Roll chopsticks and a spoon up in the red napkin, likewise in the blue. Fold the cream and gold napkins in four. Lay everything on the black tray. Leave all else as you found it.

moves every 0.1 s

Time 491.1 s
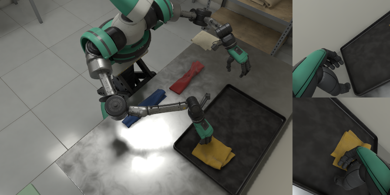C554 R569753374491599509573513433026t515526625i521568625m504567625r487568621l472570609e469702380 L616714443513598488427517567052t515486624i521420625m504420625r488419622l473417610e584705543

R505504497
R505503497i501503501
R504502498t500498500i501506501m500505501r500502500l500502500
R502498499
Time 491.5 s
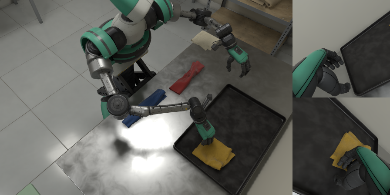C554 R571753373490599509573513433028t514525625i521568626m504569626r487569622l472571609e471702381 L616715443513598488427517566052t515486624i521420625m504420625r488419622l473417610e584705543

R500493500i500507501m500505501l500502500e499494498
R499487500500500499500t501498500i500506501m500504500r500502500l500502500
R498484500499500499500i500500499m500501500l500502500
R498486498499500499500t500495500i500501499m500503499r500505500l500505500
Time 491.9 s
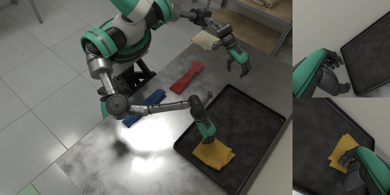C554 R570748372491599508573512433035t515523625i521573626m504573626r487571622l472573609e471699380 L616715443513598488427517567052t515486624i521420625m504420625r488419622l473417610e584705543

R500489493499500499500t500498500i500498499m500500499r500502500l500502500
R501492486499500499500t500493500i500505500m500505500r500506500l500507500
R501493481499500498500t500497500i500502500m500501500r500502500l500502500
R501493478498500498500t500493500i500507500m500506500r500507500l500506500
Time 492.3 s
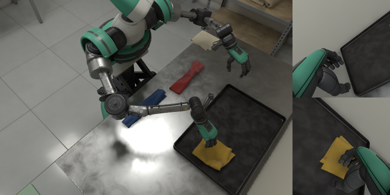C554 R571744366493600507573510433044t515518625i521576626m504576625r487577622l472579609e470698379 L616715443513598488427517567052t515486624i521420625m504420625r488419622l473417610e584705543

R501493476498500498500t500498500i500501500m500501500r500501500l500501500
R502494475t500494500i500506500m500506500r500506500l500506500
R502496476499500499500t500498500i500501500m500502500r500501500l500502500
R502497480498500498500t500493500i499507500m500507500r500507500l500507500
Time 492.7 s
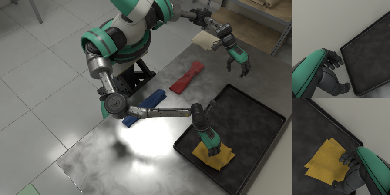C554 R572742355495600505574507433053t515513625i521581626m504581625r487581622l472584609e471696379 L616715443513598488427517567052t515486624i521420625m504420625r488419622l473417610e584705543

R501498483t500498500i499502500m500502500r500502500l501501500
R500500486499500499500t500494500i500506500m500506500r500507500l501505499
R500502489499500499500t500498500i500502500m500502500r500502500l500502500
R501504491t500493500i500507500m500507500r500507500l500507498
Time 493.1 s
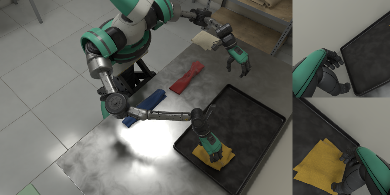C554 R572742350497600504574505432064t515508625i521586626m504586626r487587622l472590609e471696379 L616715443513598488427517567052t515486624i521420625m504420625r488419622l473417610e584705543

R501506492499500499500t500497500i500503500m500503500r500502500l500502500
R501507494t500492500i500507500m500507500r500507500l500505498
R500507495t500496500i500503500m500503500r500503500l500502499
R500506498t500492500i500507500m500508500r501508500l500507497
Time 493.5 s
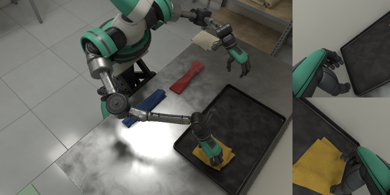C554 R572745347498600503574504433078t515500625i521593626m504593626r487593622l473592608e472697380 L616715443513598488427517567052t515486624i521420625m504420625r488419622l473417610e584705543

R499507500t500496500i500504500m500504500r501504500l499505498
R499508500t501493500i500507500m500507500r500507500l499507497
R500508500t501496500i500504500
R500509501t500497500i500503500l500503498e500500500
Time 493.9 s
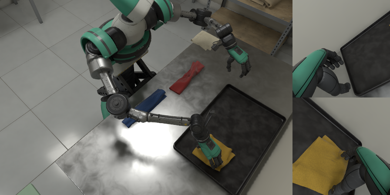C554 R572749347498600503574504433093t515492624i521601626m504601626r487601622l472600605e472699380 L616715443513598488427517567052t515486624i521420625m504420625r488419622l473417610e584705543

R499509501t500499500m500502500r500502500l500502499
R499509501
R499510501
hold
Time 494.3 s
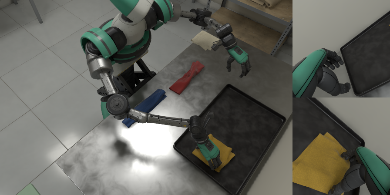C554 R572753347498600503574504433094t515492624i521600626m504602626r487603622l472601604e471700380 L616715443513598488427517567052t515486624i521420625m504420625r488419622l473417610e584705543

hold
R500502500
R501502499
R502502498m501501500
R503503497
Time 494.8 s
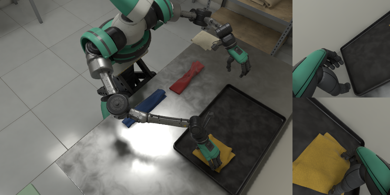C554 R573753347498600502574503433094t515492624i521600626m504602625r487603622l472601604e472700381 L616714443513598488427517567052t515486624i521420625m504420625r488419622l473417610e584705543

R504503496
R504503495m500501500
R504503494i500502499
R505503493
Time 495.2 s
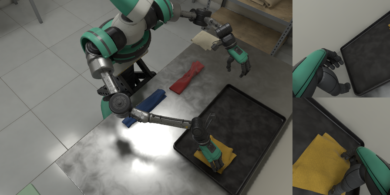C554 R574753345498600502574503433094t515492624i521600626m504602625r487603622l472601604e474700382 L616715443513598488427517566052t515486624i521420625m504420625r488419622l473417610e584705543

R505503492500500500500i500503499
R506503492i500505498m500502500
R507502491
R508502490i500505498
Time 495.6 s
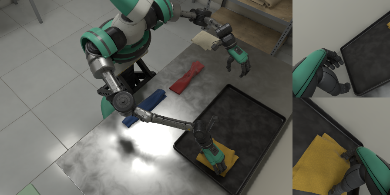C554 R577753342499600502574502433094t515492624i521600626m504602625r487603622l472601604e479699384 L616715443513598488427517566052t515486624i521420625m504420625r488419622l473417610e584705543

R508502489i500506498
R509502488500500500500i500506497
R510502487
R510502488i500503499
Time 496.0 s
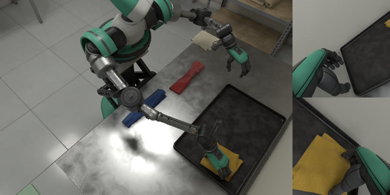C554 R581753336499600501574501433095t515492624i521602625m504603625r487603622l472601604e488697390 L616714443513598488427517566052t515486624i521420625m504420625r488419622l473417610e584705543

R506502493i500501500m499501501
hold
hold
hold
